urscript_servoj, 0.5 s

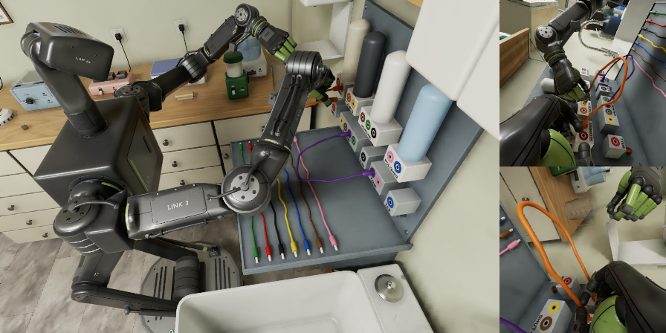R joints 93 2 -60 61 73 -67 -46, 624 102 231, 60 0 -80, 0 100 0, 0, tips 18 35 107, 20 51 109, 6 46 63, -11 43 55, -22 42 51. L joints 74 58 -37 87 110 -70 -69, 558 278 262, 64 -22 -74, -3 95 -31, 6, tips 17 -32 106, 18 -63 108, 6 -43 74, -10 -40 66, -21 -39 60. Torso joints 403. Base. Camera 363 -544 676, 2 70 -72, 99 -12 -9
servoj([1.6207, 0.0407, -1.0521, 1.0709, 1.2785, -1.1738, -0.8093]) # right
rq_move(255) # right
set_thumb([0.018, 0.035, 0.107]) # right
set_index([0.020, 0.051, 0.109]) # right
set_middle([0.006, 0.046, 0.063]) # right
set_ring([-0.011, 0.043, 0.055]) # right
set_little([-0.022, 0.042, 0.051]) # right
servoj([1.2879, 1.0159, -0.6406, 1.5258, 1.9181, -1.2208, -1.2014]) # left
rq_move(239) # left
set_thumb([0.017, -0.032, 0.106]) # left
set_index([0.018, -0.063, 0.108]) # left
set_middle([0.006, -0.043, 0.074]) # left
set_ring([-0.010, -0.040, 0.066]) # left
set_little([-0.021, -0.039, 0.060]) # left
set_torso([0.403])
set_base([0.000, 0.000, 0.0000])

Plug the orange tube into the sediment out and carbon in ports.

servoj([1.6157, 0.0195, -1.0578, 1.0436, 1.2713, -1.1612, -0.8184]) # right
rq_move(254) # right
set_thumb([0.019, 0.046, 0.101]) # right
set_index([0.022, 0.041, 0.102]) # right
set_ring([-0.011, 0.044, 0.055]) # right
servoj([1.2678, 1.0296, -0.6144, 1.4782, 1.9561, -1.2348, -1.2372]) # left
set_index([0.017, -0.062, 0.108]) # left
set_ring([-0.010, -0.041, 0.066]) # left
set_base([0.000, 0.000, 0.0005])
